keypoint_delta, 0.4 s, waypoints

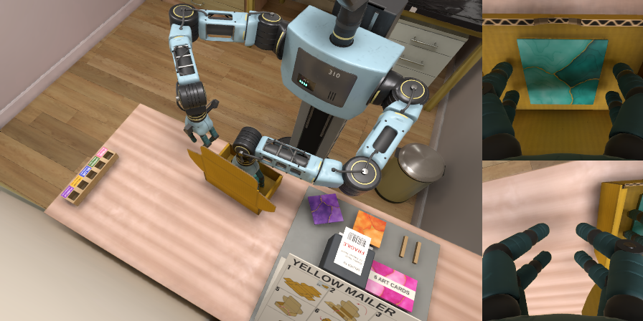R -130 806 518, 0 100 0, 79 0 -62, 28, tips 19 -22 131, 19 22 131, -19 22 131, -19 -22 131. L 12 879 404, -3 100 -4, 82 0 -58, 108, tips 19 62 132, 19 -62 131, -19 -62 131, -19 62 131. Base. Camera 911, 0 88 48, 100 0 0

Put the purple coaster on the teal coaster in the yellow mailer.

R500500500497500503504500497t500500500m500500500r500499500 L541421488507499499495499498t500501499i500498500m500499500r500502500 B500500500
